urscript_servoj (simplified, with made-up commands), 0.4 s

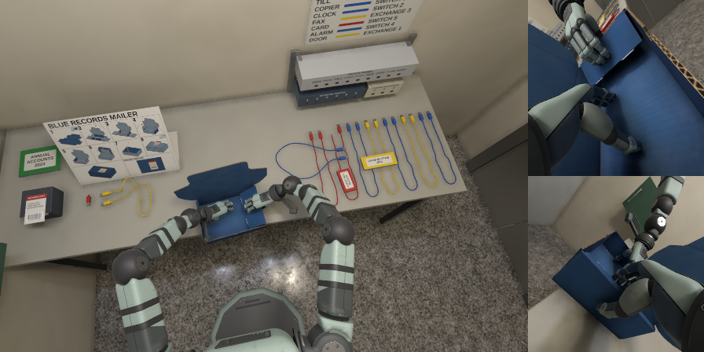R joints 99 22 24 65 -35 -48 -84, 544 -103 899, -2 27 -96, -8 96 27, 47, tips 13 11 104, 18 70 105, 4 72 105, -10 68 102. L joints 106 11 27 83 -8 -11 -68, 551 36 863, 2 -2 -100, -44 90 -3, 81, tips 12 9 103, 18 -89 104, 4 -89 105, -11 -90 103. Torso joints 763. Base. Camera 234 -78 2084, 35 -6 -94, -19 -98 0
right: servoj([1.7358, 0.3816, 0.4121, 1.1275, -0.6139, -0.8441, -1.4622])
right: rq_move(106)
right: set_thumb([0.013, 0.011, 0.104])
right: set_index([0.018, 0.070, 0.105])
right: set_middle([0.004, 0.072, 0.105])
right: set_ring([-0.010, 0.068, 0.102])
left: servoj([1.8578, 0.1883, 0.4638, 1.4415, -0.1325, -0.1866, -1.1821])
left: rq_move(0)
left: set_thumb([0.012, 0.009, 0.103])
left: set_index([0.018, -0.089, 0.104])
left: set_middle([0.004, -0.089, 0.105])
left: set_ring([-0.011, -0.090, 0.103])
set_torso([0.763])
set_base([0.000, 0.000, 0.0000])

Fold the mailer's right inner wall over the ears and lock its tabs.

right: servoj([1.7959, 0.2996, 0.3174, 1.1552, -0.5379, -0.7957, -1.4673])
right: rq_move(147)
right: set_thumb([0.013, 0.018, 0.104])
right: set_index([0.017, 0.062, 0.105])
right: set_middle([0.004, 0.066, 0.105])
right: set_ring([-0.010, 0.067, 0.102])
left: servoj([1.8274, 0.1868, 0.4580, 1.4210, -0.1381, -0.1928, -1.1911])
left: set_thumb([0.012, 0.006, 0.103])
left: set_index([0.018, -0.089, 0.105])
left: set_middle([0.004, -0.090, 0.106])
left: set_ring([-0.010, -0.090, 0.103])
set_torso([0.762])
set_base([0.000, 0.000, 0.0002])
